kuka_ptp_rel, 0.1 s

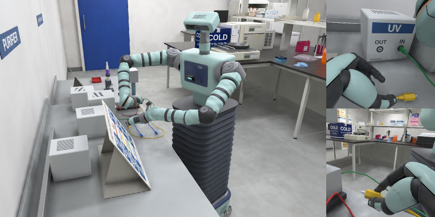R joints 82 52 -110 94 -109 137 25, 293 -318 934, -37 -64 -68, -93 26 26, 2, tips 13 29 104, 14 51 105, 6 37 54. L joints 60 22 -71 85 -144 31 -104, 464 -148 909, -25 -73 -64, -95 30 4, 16, tips 13 -19 104, 13 -59 105, 5 -37 62. Torso joints 296. Base. Camera 1218 1000 1582, -61 -69 -39, -76 66 1

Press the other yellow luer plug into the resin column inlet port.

R: GRIP(0.0)
L: GRIP(16.8)
